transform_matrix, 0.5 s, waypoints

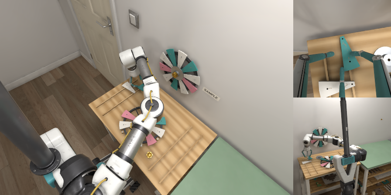R 690 204 26, 29 -6 -96, -65 -75 -15, 57, tips 0 -35 199, 30 17 199, -30 17 199. Camera 223 -313 867, 40 39 -83, 71 -71 1
matrix: 0.703 -0.650 0.289 0.690 -0.664 -0.745 -0.060 0.204 0.254 -0.150 -0.955 0.026; gripper: 0.057; thumb: 0.000 -0.035 0.199; index: 0.030 0.017 0.199; middle: -0.030 0.017 0.199

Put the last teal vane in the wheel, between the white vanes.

matrix: 0.707 -0.647 0.284 0.690 -0.661 -0.748 -0.059 0.198 0.251 -0.146 -0.957 0.035; middle: -0.031 0.017 0.199
